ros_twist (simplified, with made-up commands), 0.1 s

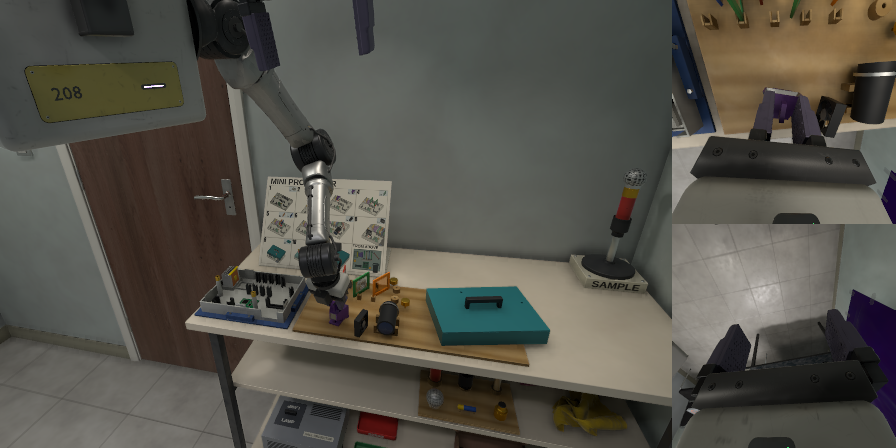R 437 51 651, 5 14 -99, 91 40 11, 94. L 215 344 76, -7 43 -90, 99 17 0, 24. Base. Camera 702 -264 640, -56 72 -41, 80 60 -4

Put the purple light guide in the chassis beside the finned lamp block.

right_twist: {linear: {x: 0.000, y: 0.000, z: 0.000}, angular: {x: 0.00, y: 0.00, z: 0.00}}
right_gripper: {position: 0.094}
left_twist: {linear: {x: 0.000, y: 0.000, z: 0.000}, angular: {x: 0.00, y: 0.00, z: 0.00}}
left_gripper: {position: 0.024}
cmd_vel: {linear: {x: 0.000, y: 0.000}, angular: {z: 0.00}}
